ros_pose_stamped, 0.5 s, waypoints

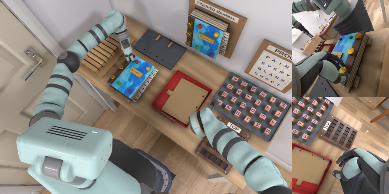R 394 -160 162, 29 64 -71, -28 -65 -71, 20, tips 13 23 104, 20 56 105, 5 56 105. L 549 275 59, -1 0 -100, 53 85 0, 21, tips 18 -21 104, 22 -54 105, 4 -56 105. Base. Camera 163 -223 1029, 24 29 -92, 54 -83 -12
right_pose: {position: {x: 0.3935, y: -0.1601, z: 0.1621}, orientation: {x: -0.904, y: 0.190, z: -0.081, w: 0.373}}
right_gripper: {position: 0.0201}
right_thumb: {thumb_x: 0.0130, thumb_y: 0.0234, thumb_z: 0.1040}
right_index: {index_x: 0.0196, index_y: 0.0562, index_z: 0.1049}
right_middle: {middle_x: 0.0054, middle_y: 0.0559, middle_z: 0.1054}
left_pose: {position: {x: 0.5492, y: 0.2751, z: 0.0594}, orientation: {x: -0.278, y: -0.961, z: 0.000, w: 0.003}}
left_gripper: {position: 0.0212}
left_thumb: {thumb_x: 0.0176, thumb_y: -0.0210, thumb_z: 0.1044}
left_index: {index_x: 0.0218, index_y: -0.0537, index_z: 0.1047}
left_middle: {middle_x: 0.0039, middle_y: -0.0560, middle_z: 0.1048}
base: {forward: 0.0000, left: 0.0000, turn_left: 0.000}

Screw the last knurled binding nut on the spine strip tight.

right_pose: {position: {x: 0.3939, y: -0.1606, z: 0.1619}, orientation: {x: -0.904, y: 0.190, z: -0.081, w: 0.373}}
right_gripper: {position: 0.0203}
right_thumb: {thumb_x: 0.0130, thumb_y: 0.0226, thumb_z: 0.1038}
right_index: {index_x: 0.0196, index_y: 0.0561, index_z: 0.1049}
right_middle: {middle_x: 0.0054, middle_y: 0.0564, middle_z: 0.1052}
left_pose: {position: {x: 0.5497, y: 0.2744, z: 0.0593}, orientation: {x: -0.158, y: -0.987, z: 0.000, w: 0.004}}
left_gripper: {position: 0.0295}
left_thumb: {thumb_x: 0.0136, thumb_y: -0.0194, thumb_z: 0.1044}
left_index: {index_x: 0.0195, index_y: -0.0633, index_z: 0.1055}
left_middle: {middle_x: 0.0049, middle_y: -0.0583, middle_z: 0.1048}
base: {forward: 0.0000, left: 0.0001, turn_left: 0.000}
